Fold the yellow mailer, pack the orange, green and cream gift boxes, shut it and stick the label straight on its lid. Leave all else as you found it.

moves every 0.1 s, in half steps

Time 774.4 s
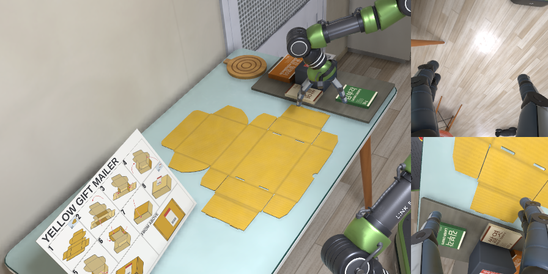C540 R561752575500600500401500516126t500425646i512574647m488574647e624664570 L553752379500600500599500484126t500575645i512426647m488426647e595644418

R502498502 L504496504
hold
hold
hold
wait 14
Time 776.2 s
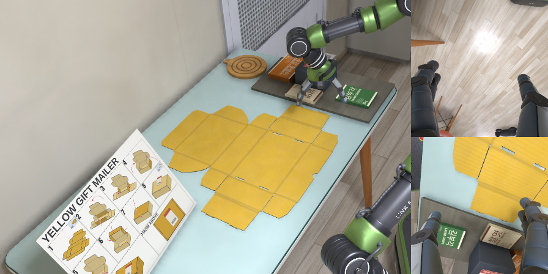C540 R561752575500600500401500516126t500425646i512574647m488574647e624664570 L553752379500600500599500484126t500575645i512426647m488426647e594644418

R504500496500500504500t500501500i500499500m500499500 L499494508500502502500t500499500i500501500m500501500e503508508
R503500472506500520500t500505500i500495500m500495500 L468494543503510506500t500497501i500502501m500502501e503522532
R507500443510500537500t500509500i500491500m500491500 L432496587505520512500t500493503i500506502m500506502e493524555
R526488417511500551500t500511500i500489500m500489500 L409496623508528515500t500498501i500502501m500502501e487524570
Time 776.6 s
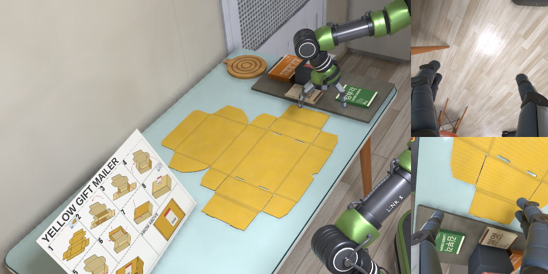C540 R561752569487599504402487516118t500432646i512567647m488567647e631668568 L545752388496600502597504477125t500571647i512429648m488429648e595647422

R550470409509500555500t500511500i500489500m500489500 L407492638508532517500t500493503i500506502m500506502e483516572
R582454412507500550500t500511500i500489500m500489500 L413490643510532517500t500500499i500499499m500499499e489516573
R607446423504500540500t500511500i500489500m500489500 L420488646512532519500t500493502i500506502m500506502e491514571
R625444440501500528500t500511500i500489500m500489500 L428490652512532517500t500503497i500499498m500499498e495518571
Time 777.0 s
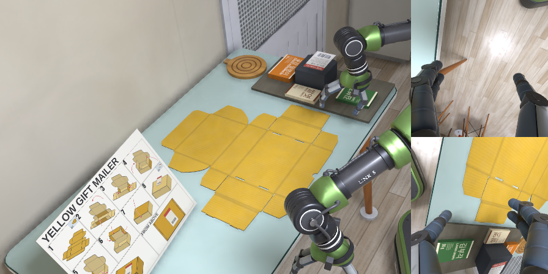C540 R574744555461592508410460515092t500445646i512554647m488554647e662678564 L529751412487599509590515459118t500567648i512432649m488432648e593650435

R632444455500500520500t500511500i500489500m500489500 L433488655512532517500t500501498i500501499m500501499e497514569
R636444469499500512500t500511497i500489496m500489496 L443486660512534517500t500502497i500500498m500500498e503518568
R631446479499498508500t500511492i500489491m500489491 L449484662514534517500t500498499i500502499m500502499e506516568
R593460489t500512486i500488485m500488485 L462482664513534515500t500498500i500501500m500501500
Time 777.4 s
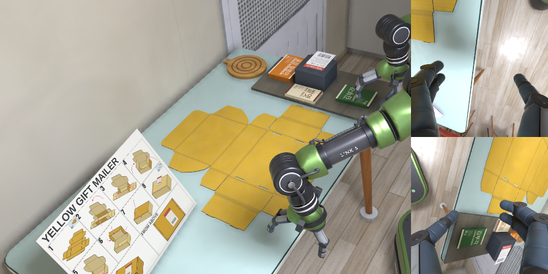C540 R596735549454588508413453515063t500459641i512539641m488539641e688678569 L519749439481596519578526444117t500568646i512434647m488434647e593653447

R550480495t500511486i500490487m500490487 L472482665515532515500t500489503i500507502m500507502
Rt500506499i500497500m500497500 L480482667515532515500t500498500i500501500m500501500
Rt500501497i500499497m500499497 L486482666515532515500t500491501i500507501m500507501
Rt500503499i500497499m500497499 L496480667515534513500t500502498i500499498m500499498
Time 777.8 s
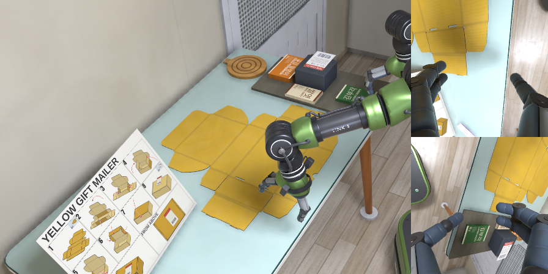C540 R600733549453588507413453514049t500467634i512533634m488533634e694677571 L515746468478593531564537433105t500561647i512438648m488438648e596657458

Rt500512493i500490494m500490494 L506476666515534513500t500498500i500501500m500501500
Rt500500497i500499498m500499498 L518474665517534512500t500489501i500509501m500509501
Rt500504497i500497498m500497498 L526472664517534512500t500500499i500500499m500500499
Rt500495500i500504500m500504500 L534470662517534510500t500495500i500504500m500504500
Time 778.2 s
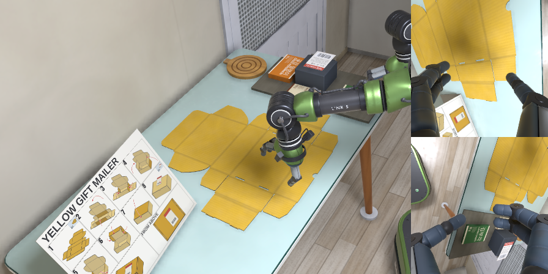C540 R600733549453588507413453514040t500471629i512528630m488528630e694677571 L517742497479588543546548425097t500556647i512442648m488442648e601660468

L542470661517534510500t500504499i500499499m500499499
L549470656517534508500t500499500i500501500m500501500
Ri500501500m500501500 L559470655519536508500t500493500i500506500m500506500
L567466650519536508500t500500499i500500499m500500499
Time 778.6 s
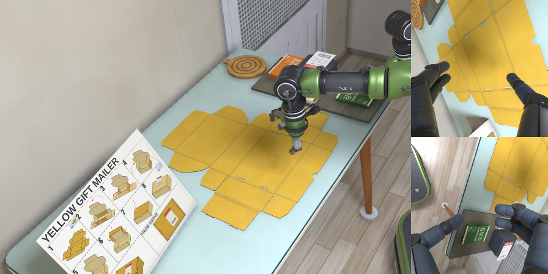C540 R600733549453588507413453514045t500469629i512530631m488530631e694677571 L524737521484583553530556423096t500556646i512443647m488443647e607662476

L576466647519536508500t500493500i500506500m500506500
L584464641519534506500t500502499i500501499m500501499
L591462636519534506500t500500499i500502500m500502500
L599462631519534506500
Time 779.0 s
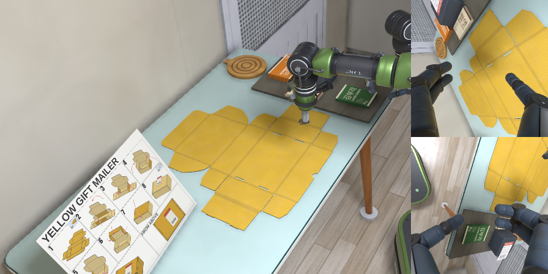C540 R600733549453588507413453514045t500469629i512530631m488530631e694677571 L540731549494575565510566425090t500554645i512447647m488447647e614665481

L598464619517534506500t500501500
L570474582512524503500
L538486541
L511494511504504500500
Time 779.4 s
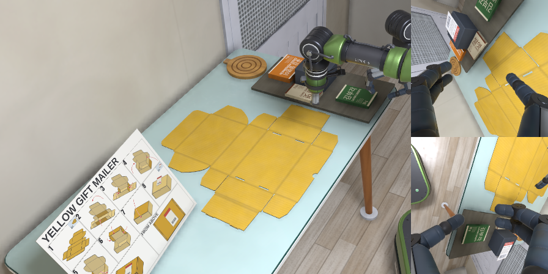C540 R600733549453588507413453514045t500469629i512530631m488530631e694677571 L551727563502571570499570429091t500555646i512447647m488447647e619666485

hold
hold
hold
hold
R504498500 L504498498
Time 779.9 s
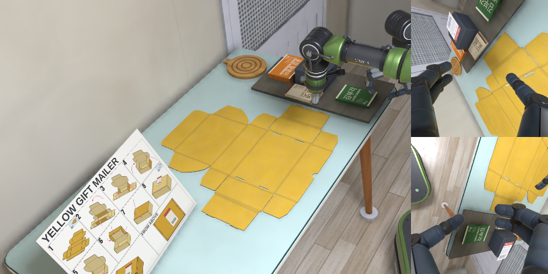C540 R600733549453588507413453514045t500469629i512530631m488530631e694677571 L551726563502571571498571429091t500555646i512447647m488447647e619666485

R506498497
hold
L502498498
hold
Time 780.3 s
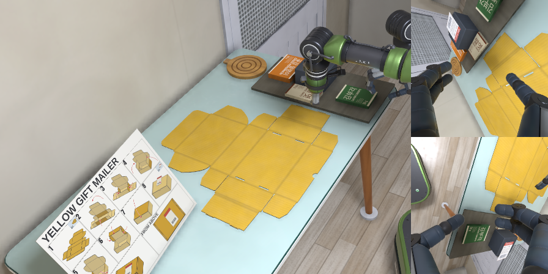C540 R600733549453588507413453514045t500469629i512530631m488530631e694677571 L551726563502571571498571429091t500555646i512447647m488447647e619667485

hold
B501502498
B505508494
B510517487
B516526480
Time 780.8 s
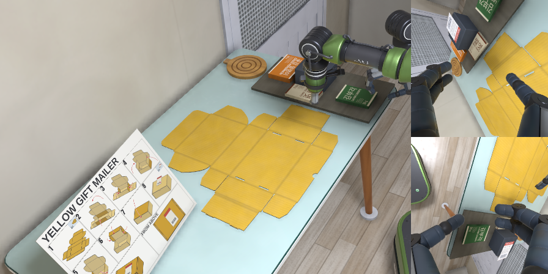C540 R599733548453588508413453516045t500469629i512530631m488530631e692677568 L550726563503571570497570429091t500555646i512447647m488447647e617667483

B521534473
B526541468
B531548463
B534553458
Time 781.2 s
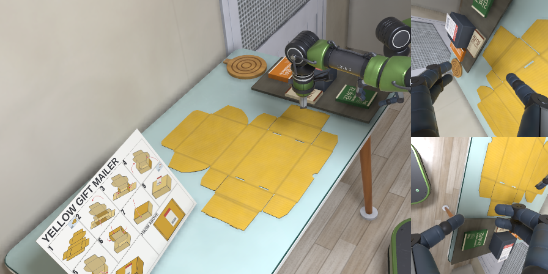C540 R589733541454588512415453523045t500469629i512530631m488530631e684677553 L542726560509571570491571430091t500555646i512447647m488447647e602667475

B536556455
B538558453
B539559452
B539559452
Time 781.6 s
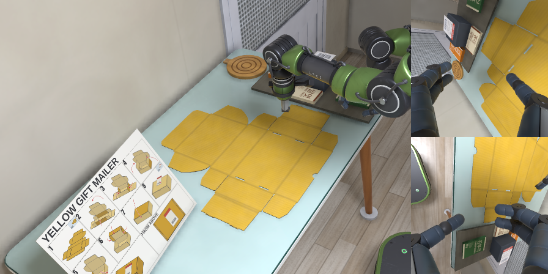C540 R575733533457588518419453535045t500469629i512530631m488530631e671677532 L531726558519571568482571432091t500555646i512447647m488447647e578666466

B537558454
B535555457
B532550461
B529544465
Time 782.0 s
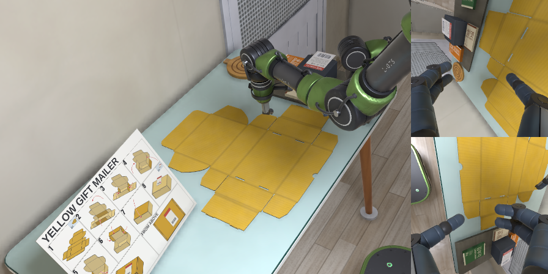C540 R560733526459588524424453545045t500469629i512530631m488530631e655677514 L519726557527571565473571435091t500555646i512447647m488447647e555667460

B524538470
B519530476
B513522483
B507512490
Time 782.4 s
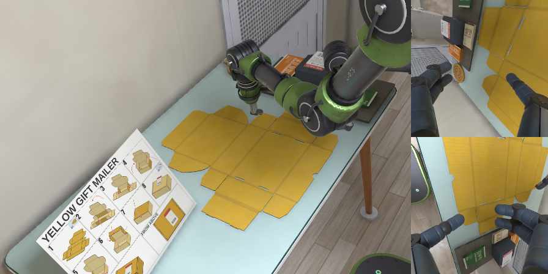C540 R551733524461588527427453550045t500469629i512530631m488530631e646677505 L512726558532571563469571437091t500555646i512447647m488447647e541667458

hold
hold
hold
hold
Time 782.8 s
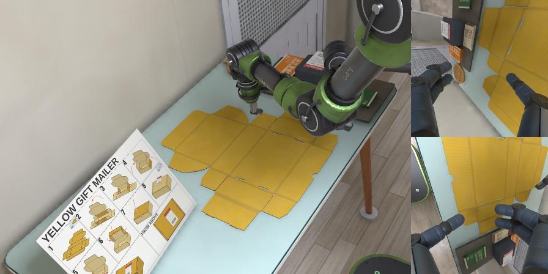C540 R551733524461588527428453551045t500469629i512530631m488530631e645677504 L513726558532571563468571437091t500555646i512447647m488447647e540667458

hold
hold
hold
R502498498
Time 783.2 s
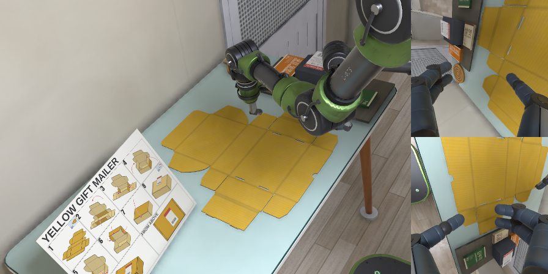C540 R550733524461588527428453551045t500469629i512530631m488530631e645677504 L512726558532571563468571437091t500555646i512447647m488447647e540667458

hold
hold
hold
L500498498
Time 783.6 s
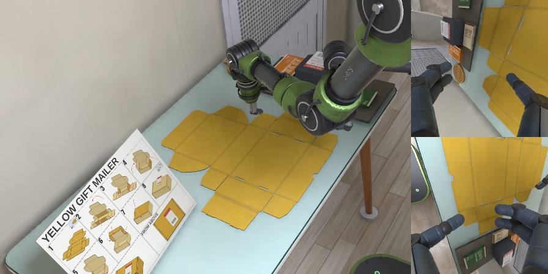C540 R551733524461588527428453551045t500469629i512530631m488530631e645677504 L513726559532571563468571437091t500555646i512447647m488447647e540667458

hold
R502506498e498508500 L502506498e500506500
R502520498e498520500 L502520498e500520500
R502538498e498538500 L502538498e500536502
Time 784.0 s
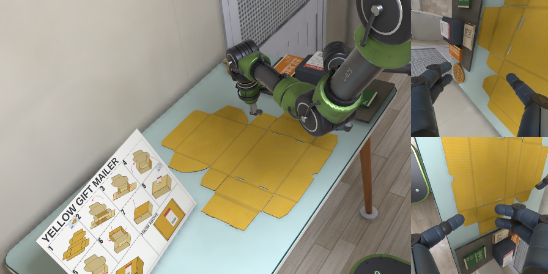C540 R551734524461588527428453551045t500469629i512530631m488530631e645678504 L513728558532571563468571437091t500555646i512447647m488447647e540668458

R502554498e498548500 L502554498e498546502
R500560498e498552500 L500560498e498550502
R500558498e498552500 L500558498e498550502
R500554498e498552500 L500552498e498550502
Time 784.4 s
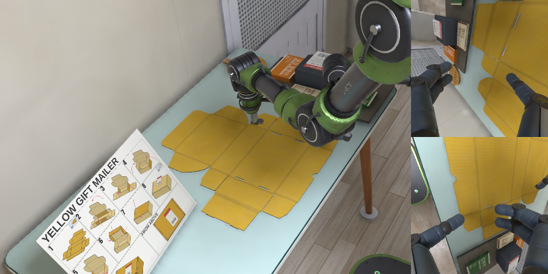C540 R551744524461588527428453551045t500469629i512530631m488530631e645687504 L513738558532571563468571437091t500555646i512447647m488447647e540676458

R502550498e498552500 L502550498e500550502
R502548498e500552500 L502548498e500550500
R502542498e500552500 L502542498e500552500
R502530498e498544500 L502528498e500544500
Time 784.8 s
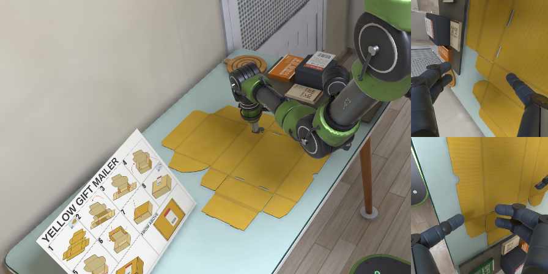C540 R551753524461588527428453551045t500469629i512530631m488530631e645695504 L513746558532571563468571437091t500555646i512447647m488447647e540685458

hold
hold
hold
hold
L500500498
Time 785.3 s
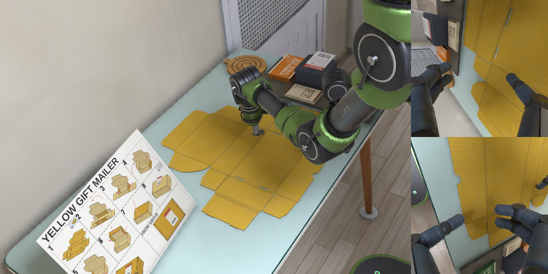C540 R551755524461588527428453551045t500469629i512530631m488530631e645699504 L513748558532571563468571437091t500555646i512447647m488447647e540688458

hold
R498522502500502498500 L500514500
R497562506497502494500 L502538502500502500500
R497584508495504494500 L504562504
R497574506 L504572504
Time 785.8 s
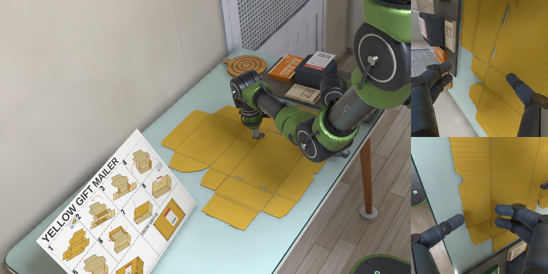C540 R550763525464589526427455552045t500469629i512530631m488530631e642699504 L513753559533571563468571437091t500555646i512447647m488447647e540687460

R500550502 L504568504500502502500
R502532500500500500500 L504554500
R502520498 L504538498
L502530496
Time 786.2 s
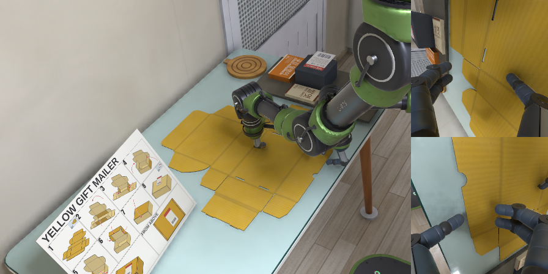C540 R550770526464590526427456553045t500469629i512530631m488530631e641699504 L513763560533571562466571438089t500553646i512447647m488447647e539685462

R500504498 L502524496
hold
L504516502502500498500t500507500
Lt500510500
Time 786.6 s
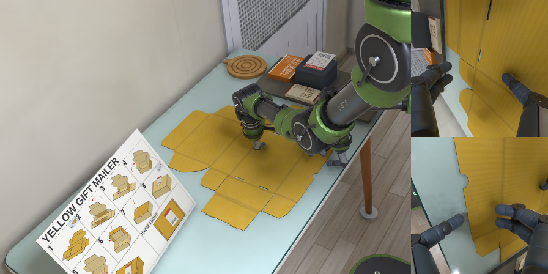C540 R550771525464590526427456553045t500469629i512530631m488530631e641699504 L513765559532572561466569436083t500546645i512447647m488447647e538684464

Lt500512500
L506514503t500514500
Lt500515499
Lt500516499
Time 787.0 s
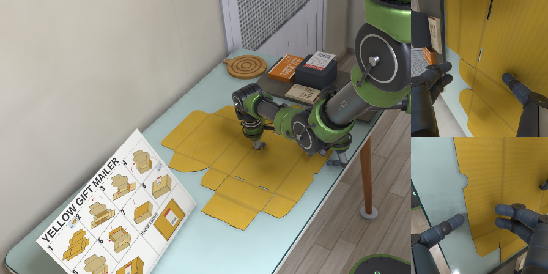C540 R550771525464590526427456553045t500469629i512530631m488530631e641699504 L513764559532572561466569436084t500547646i512447647m488447647e538684464

Lt500517499
Lt500518499
R498500504 Lt500519498
Lt500520498
